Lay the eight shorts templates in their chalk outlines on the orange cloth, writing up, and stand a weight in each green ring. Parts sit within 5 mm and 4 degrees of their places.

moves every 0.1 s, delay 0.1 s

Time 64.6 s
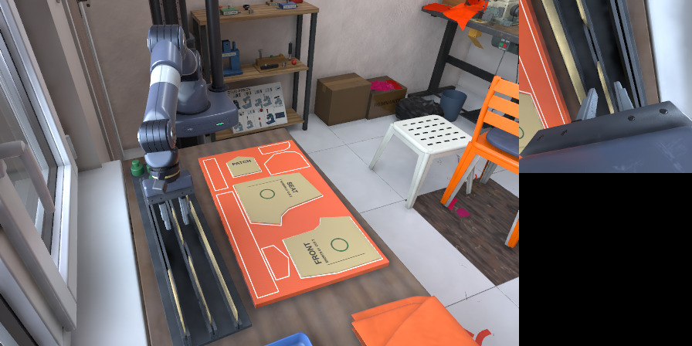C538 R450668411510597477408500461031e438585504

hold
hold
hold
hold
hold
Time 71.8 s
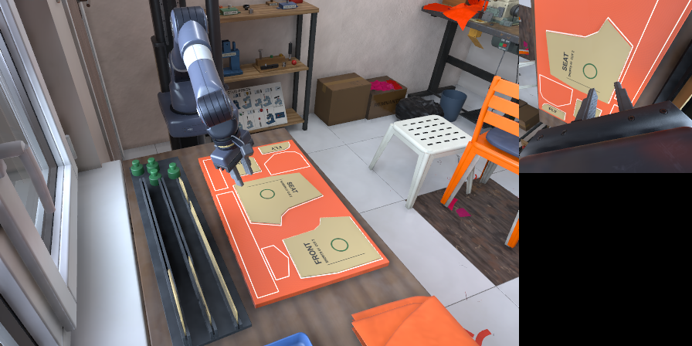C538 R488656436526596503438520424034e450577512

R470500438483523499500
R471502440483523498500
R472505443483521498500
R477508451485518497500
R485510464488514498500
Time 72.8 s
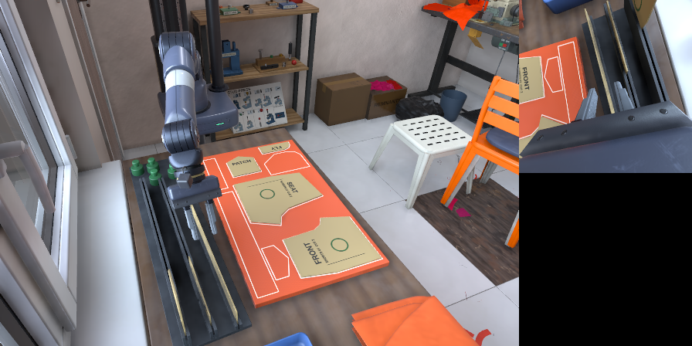C538 R470661395520586454408501461034e445589503

R500500501
R500500501
hold
R501500502
hold
hold
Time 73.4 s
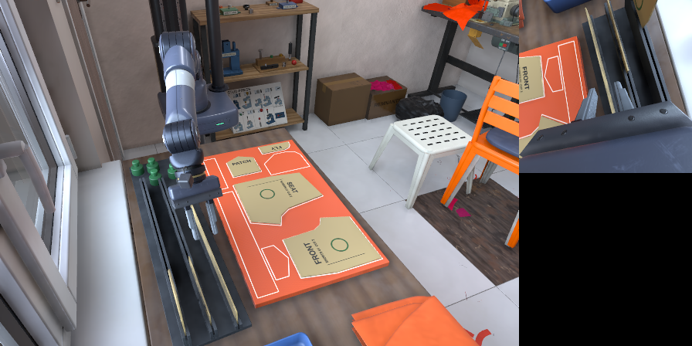C538 R470662395520586454408501460034e445589503

hold
R501506496501501501500
R503513492
R505518490501500501500
R504516491
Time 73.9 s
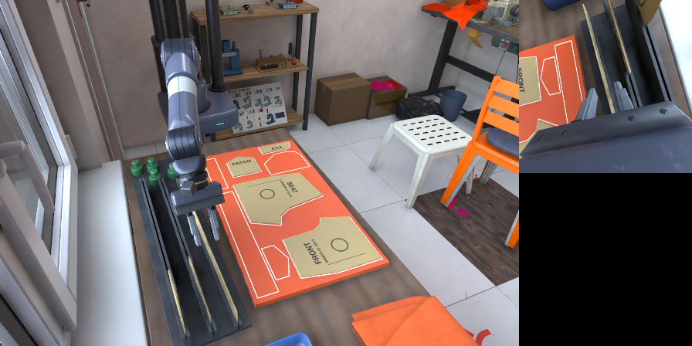C538 R471666393519587455408500461034e446594501

R503514493
R502509495
R501505498
hold
hold
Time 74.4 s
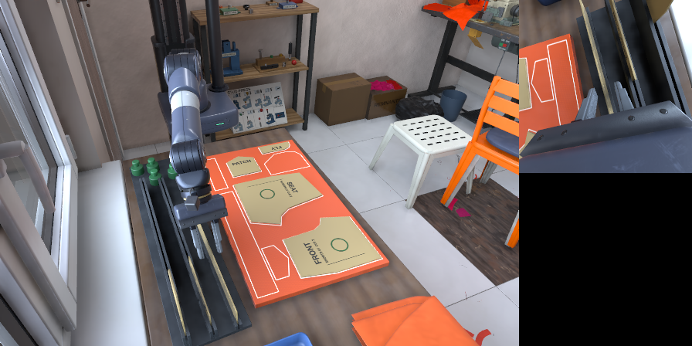C538 R473672390519587455408500461034e447603498

R500498501499500500466
hold
R499499501500500500500
R499500501
hold
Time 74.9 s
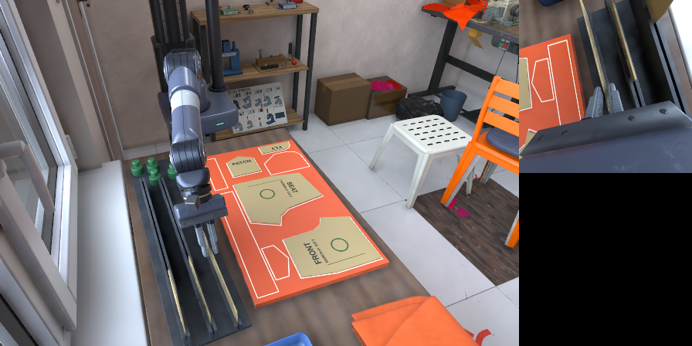C538 R473672390519587455408500461004e447602498

hold
hold
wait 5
R499498500
R499497500
hold
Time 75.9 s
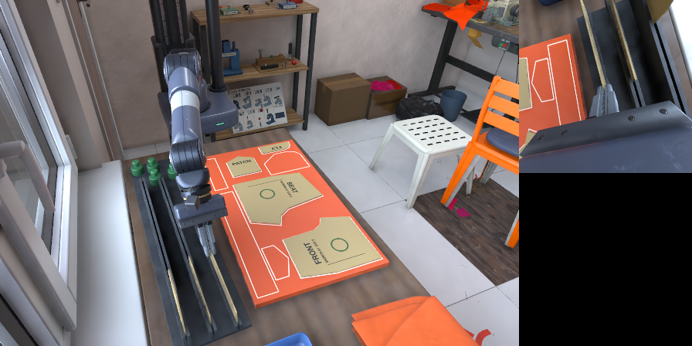C538 R473671390519587455408500461002e447603498

hold
hold
R499493501
R499487501
R499480501
R500477501500501499500
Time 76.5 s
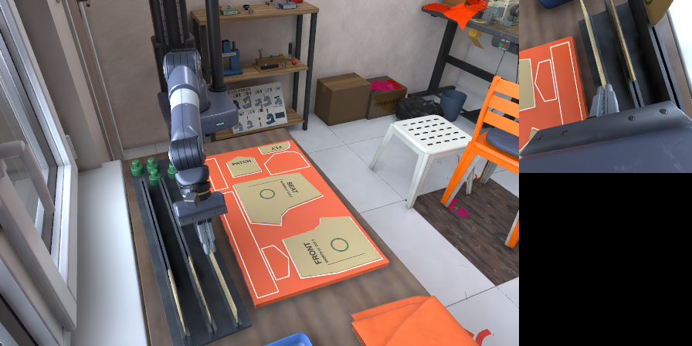C538 R473668390519587455408500461002e447601499

R505477505501501492500
R511483510503501483500
R516491516506502476500
R521496521508502472500
R525502525509502471500
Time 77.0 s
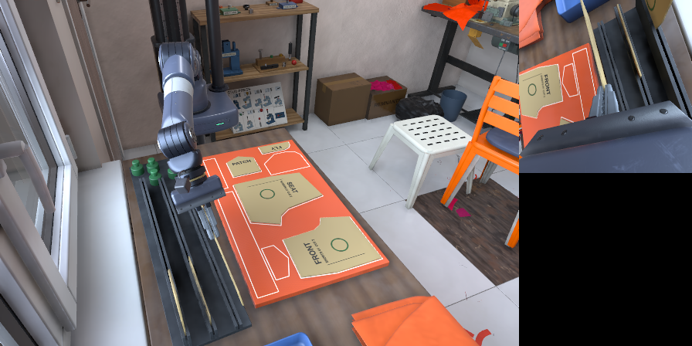C538 R478660395541582460410527465002e442593501

R525507525511501471500
R522511523511500474500
R518513519510499478500
R512513514507499484500
R506512508505500491500
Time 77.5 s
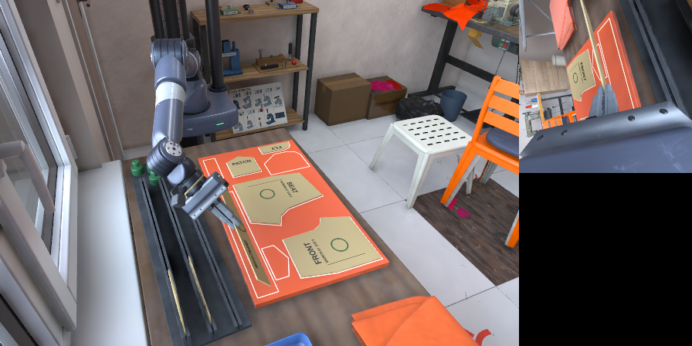C538 R490664406574562473433570475002e439595500

R503507504503500496500
hold
R500500501
hold
hold
hold
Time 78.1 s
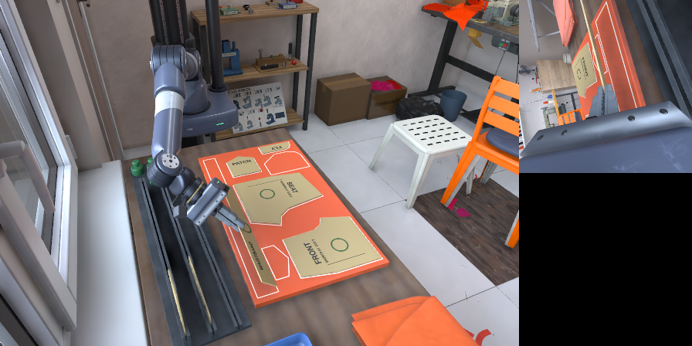C538 R491667407577558475437574478002e439597499

R500505501
R500511501
R500511501500499500500
R500506501500499500523
R500503501
hold
